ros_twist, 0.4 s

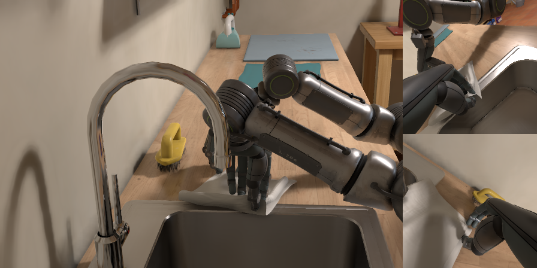R 768 -116 18, -2 -5 -100, 98 -20 -1, 32, tips 19 34 146, 25 82 148, 5 86 148, -15 83 145, -33 85 130. L 701 72 31, 1 4 -100, 18 98 4, 3, tips 17 -47 146, 25 -68 149, 5 -69 148, -15 -64 145, -33 -66 130. Camera 653 1013 527, 15 -92 -35, -99 -14 -4

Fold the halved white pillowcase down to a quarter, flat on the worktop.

right_twist: {linear: {x: -0.011, y: -0.010, z: 0.000}, angular: {x: -0.02, y: -0.01, z: -0.41}}
right_gripper: {position: 0.023}
right_thumb: {thumb_x: 0.000, thumb_y: 0.006, thumb_z: 0.000}
right_index: {index_x: 0.000, index_y: -0.007, index_z: 0.000}
right_middle: {middle_x: 0.000, middle_y: -0.007, middle_z: 0.000}
right_ring: {ring_x: 0.000, ring_y: -0.010, ring_z: 0.000}
right_little: {little_x: 0.000, little_y: -0.009, little_z: 0.000}
left_twist: {linear: {x: 0.000, y: 0.000, z: 0.000}, angular: {x: 0.00, y: 0.00, z: 0.00}}
left_gripper: {position: 0.000}
left_thumb: {thumb_x: 0.000, thumb_y: 0.000, thumb_z: 0.000}
left_index: {index_x: 0.000, index_y: 0.000, index_z: 0.000}
left_middle: {middle_x: 0.000, middle_y: 0.000, middle_z: 0.000}
left_ring: {ring_x: 0.000, ring_y: 0.000, ring_z: 0.000}
left_little: {little_x: 0.000, little_y: 0.000, little_z: 0.000}
